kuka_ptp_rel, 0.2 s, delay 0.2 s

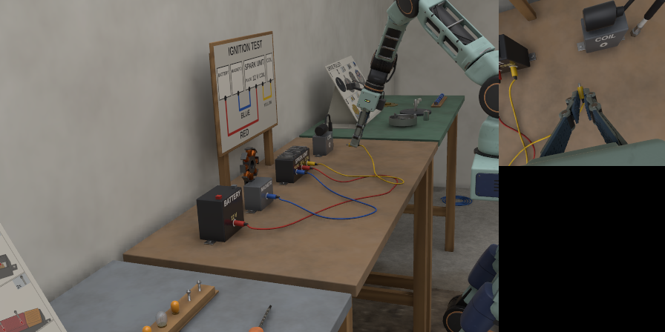R joints 23 43 -29 94 50 46 -82, 506 -363 928, 33 3 -94, 4 -100 -2, 11. Torso joints 372. Base. Camera 7 1596 1414, 40 -87 -27, -91 -40 -7

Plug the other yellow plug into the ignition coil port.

PTP_REL {A1 0.93, A2 3.12, A3 0.09, A4 -4.87, A5 -0.34, A6 1.20, A7 2.13}
GRIP(0.1)
